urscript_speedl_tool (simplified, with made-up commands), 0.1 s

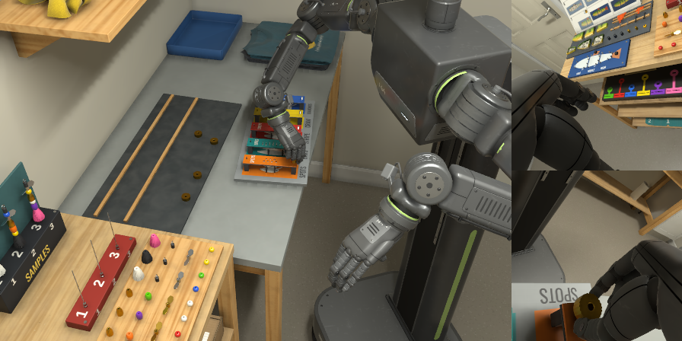R 89 1076 1243, 0 100 0, 67 0 -74, 12, tips 12 21 105, 13 56 105, 6 36 62, -8 34 55, -18 33 50. L 158 770 604, 0 100 0, 90 0 43, 81, tips 13 10 103, 18 -89 104, 3 -90 105, -11 -90 102, -24 -88 86. Base. Camera 1963, -1 67 74, 100 2 0

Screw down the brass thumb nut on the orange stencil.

right: speedl(in_tool([0.002, 0.001, 0.003, -0.01, 0.02, 1.64]), a=5)
right: rq_move(255)
right: set_thumb([0.004, 0.038, -0.011])
right: set_index([0.006, -0.038, -0.011])
right: set_middle([0.000, 0.000, -0.010])
right: set_ring([0.000, 0.000, -0.010])
right: set_little([0.000, 0.000, 0.000])
left: speedl(in_tool([0.000, 0.000, 0.000, 0.00, 0.00, 0.00]), a=5)
left: rq_move(0)
left: set_thumb([0.000, 0.000, 0.000])
left: set_index([0.000, 0.000, 0.000])
left: set_middle([0.000, 0.000, 0.000])
left: set_ring([0.000, 0.000, 0.000])
left: set_little([0.000, 0.000, 0.000])
set_base([0.000, 0.000, 0.00])
